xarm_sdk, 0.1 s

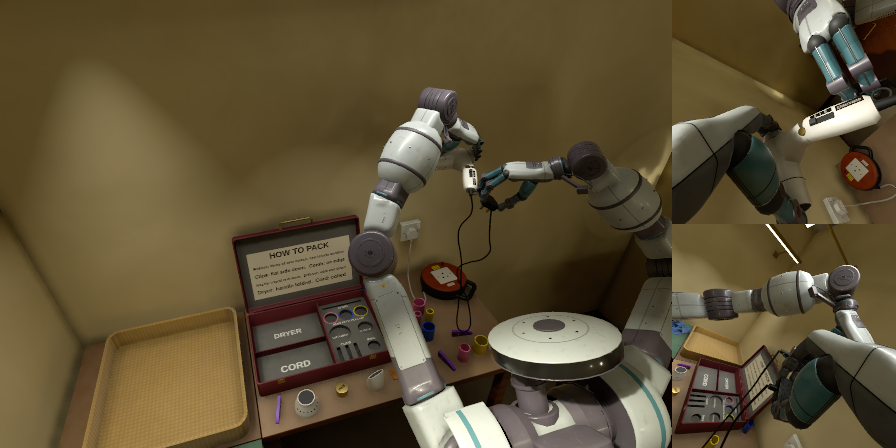R 600 -145 615, 27 40 -88, 41 77 48, 41, tips 21 29 153, 31 89 155, 6 92 154. L 782 -101 675, 42 0 -91, 0 100 0, 119, tips 21 11 151, 31 -137 149, 6 -136 152. Base. Camera -261 558 1249, 80 -21 -57, -27 -96 -3
right.set_servo_cartesian([600.1, -145.0, 614.6, 151.3, 2.5, 150.6])
right.set_gripper_position(293)
right.move_thumb(21.3, 29.2, 153.0)
right.move_index(30.7, 89.3, 154.7)
right.move_middle(5.8, 91.9, 154.4)
left.set_servo_cartesian([781.7, -100.6, 674.6, 179.7, 25.1, 179.7])
left.set_gripper_position(850)
left.move_thumb(20.6, 11.5, 151.4)
left.move_index(30.9, -137.5, 149.0)
left.move_middle(6.3, -136.2, 152.2)
base.move(0.0, 0.0, 0.0)

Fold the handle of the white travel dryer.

right.set_servo_cartesian([598.1, -118.1, 613.7, 150.6, 3.2, 141.1])
right.set_gripper_position(189)
right.move_thumb(26.1, 72.9, 136.1)
right.move_index(29.4, 58.6, 144.8)
right.move_middle(6.3, 76.6, 149.6)
left.set_servo_cartesian([781.0, -100.2, 675.8, 179.9, 24.8, 180.1])
left.set_gripper_position(806)
left.move_thumb(19.6, -21.5, 153.4)
left.move_index(27.9, -98.5, 156.0)
left.move_middle(7.4, -111.2, 154.2)
base.move(0.1, 0.1, 0.0)
